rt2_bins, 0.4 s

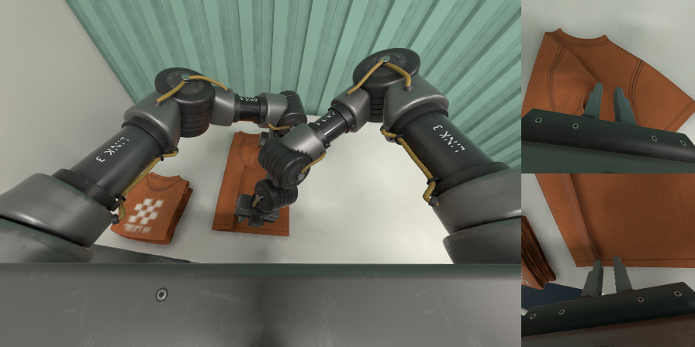R 310 46 52, 2 38 -93, -8 -92 -38, 19. L 598 -39 53, 52 11 -85, -7 -98 -18, 20. Base. Head 0 58. Camera 120 0 620, 53 0 -85, 0 -100 0

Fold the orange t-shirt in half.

0 138 116 150 107 129 128 212 120 129 149 113 136 127 209 128 128 128 128 128
